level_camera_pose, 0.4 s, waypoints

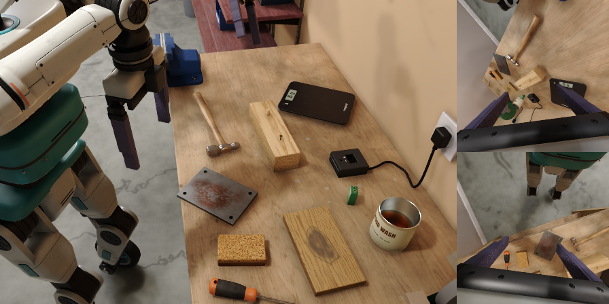R -156 493 556, 0 100 0, 30 0 95, 128. L 57 537 1050, 20 73 -65, 38 56 74, 128. Camera 754, 0 69 72, 100 1 0
R461623389500600500530500595128 L514634513520573435538556574128

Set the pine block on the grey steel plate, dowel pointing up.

L523631476510574433572541556128
